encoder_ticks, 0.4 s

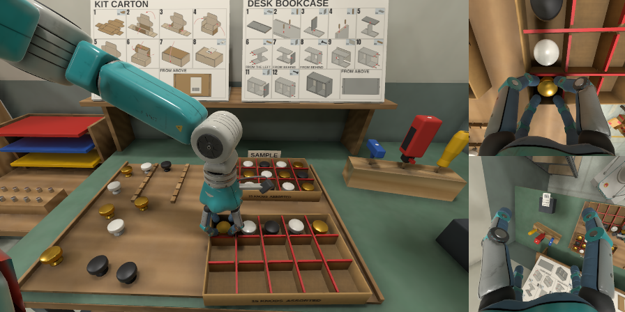R joints 128 21 -92 57 -71 105 147, 496 -43 569, 24 -34 -91, 4 94 -34, 126, tips 0 -73 123, 72 0 123, 0 72 123, -72 0 123. L joints 49 52 -83 106 -121 66 -28, 359 244 51, 0 -1 -100, -13 -99 1, 34, tips 0 24 124, 24 0 124, 0 -23 124, -24 0 123. Torso joints 590. Base. Head 37 32. Camera 148 54 405, 68 51 -53, 60 -80 0
3504,2286,999,2700,1235,3242,3716,126,0,-73,123,72,0,123,0,72,123,-72,0,123,2610,2641,1101,3252,675,2799,1732,34,0,24,124,24,0,124,0,-23,124,-24,0,123,590,0,0,2048,2469,2413

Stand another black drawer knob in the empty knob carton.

3505,2285,999,2699,1236,3242,3717,126,0,-73,123,72,0,123,0,72,123,-72,0,123,2617,2681,1109,3319,680,2820,1753,37,0,25,124,26,0,124,0,-26,124,-26,0,123,590,0,0,2048,2469,2413
